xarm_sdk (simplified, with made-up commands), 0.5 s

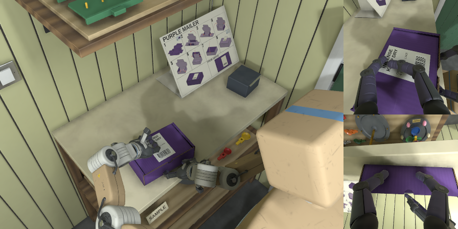R 459 25 31, 71 -2 -71, 3 100 -1, 61, tips 0 -36 145, 0 42 144. L 559 48 86, 27 -76 -60, -95 -31 -4, 6, tips 0 -19 129, 0 -41 152. Base. Camera -74 419 1053, 55 -39 -74, -57 -82 0
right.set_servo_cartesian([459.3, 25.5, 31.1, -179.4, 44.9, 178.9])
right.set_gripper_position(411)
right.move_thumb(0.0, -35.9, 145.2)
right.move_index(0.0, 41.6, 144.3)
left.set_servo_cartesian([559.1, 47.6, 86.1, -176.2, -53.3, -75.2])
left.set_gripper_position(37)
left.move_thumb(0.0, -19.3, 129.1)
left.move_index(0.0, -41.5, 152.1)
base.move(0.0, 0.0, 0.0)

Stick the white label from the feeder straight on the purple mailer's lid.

right.set_servo_cartesian([459.1, 25.1, 30.3, -179.4, 44.8, 178.9])
right.set_gripper_position(221)
right.move_thumb(0.0, -27.0, 145.0)
right.move_index(0.0, 21.8, 143.7)
left.set_servo_cartesian([560.1, 46.7, 85.1, -176.3, -53.3, -75.1])
left.set_gripper_position(0)
left.move_thumb(0.0, -19.3, 132.2)
left.move_index(0.0, 36.9, 109.9)
base.move(0.1, 0.0, 0.0)
